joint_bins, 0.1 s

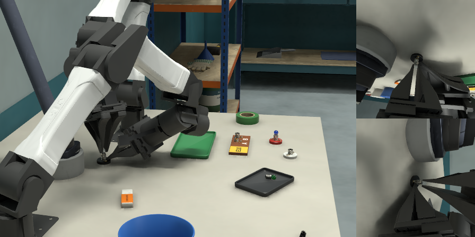R joints 66 50 76 75 36 -24, 88 72 15, -82 14 -55, -54 11 83, 0. L joints 93 -16 138 42 108 49, 70 72 35, 29 -28 -91, 66 75 -2, 10. Camera 569 -1094 517, -25 92 -31, 96 26 -1

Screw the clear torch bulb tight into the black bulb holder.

128 128 128 128 128 128 0 122 124 132 120 109 80 26
